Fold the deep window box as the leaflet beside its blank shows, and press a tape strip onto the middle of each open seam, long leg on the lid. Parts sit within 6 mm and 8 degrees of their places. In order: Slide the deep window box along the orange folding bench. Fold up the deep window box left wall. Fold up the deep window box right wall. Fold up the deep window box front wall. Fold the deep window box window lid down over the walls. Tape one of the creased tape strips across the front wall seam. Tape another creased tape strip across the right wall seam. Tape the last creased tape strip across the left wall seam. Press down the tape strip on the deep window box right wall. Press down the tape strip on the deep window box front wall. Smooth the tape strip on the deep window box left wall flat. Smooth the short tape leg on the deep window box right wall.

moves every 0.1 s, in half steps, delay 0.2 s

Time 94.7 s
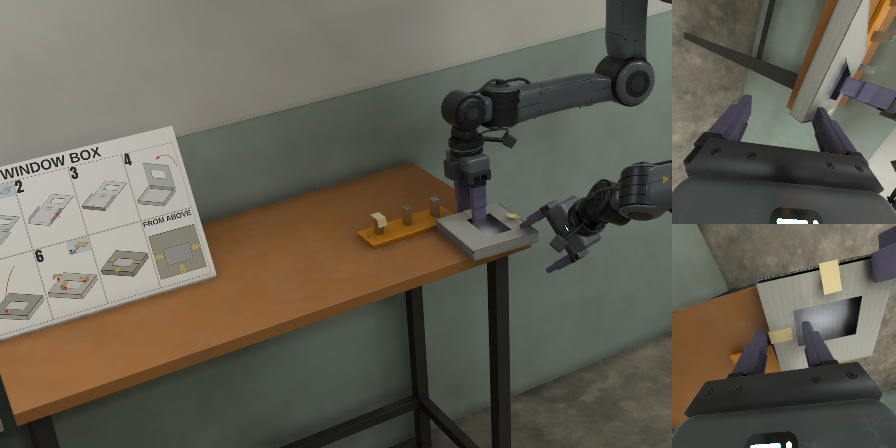C527 R550723685503600492538491408050e633671721 L578730661452566558458425551086e664651577

hold
R500500500500500500482
hold
hold
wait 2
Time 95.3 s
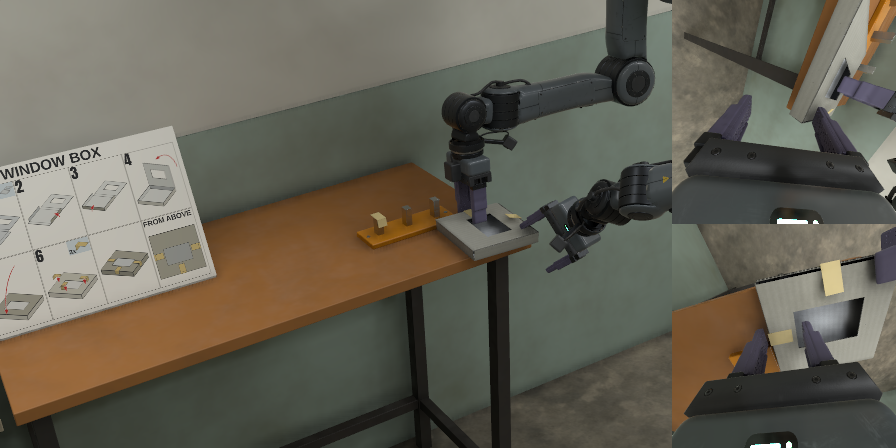C527 R550724685503600492538491408046e633671721 L578730661452566558458425551086e664651577

hold
hold
R502500499500500500497
hold
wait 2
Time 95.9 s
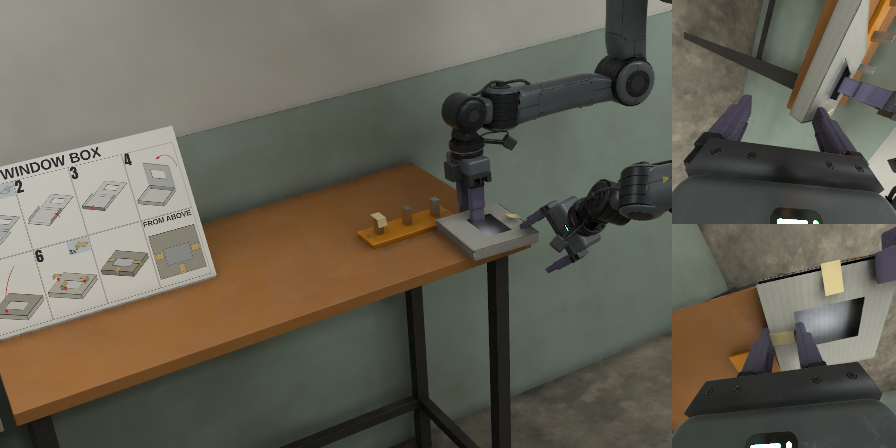C527 R550724685503600492538492408034e633671722 L578730661452566558458425551086e664651577

hold
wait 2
R500502500500500500513
hold
R500500500
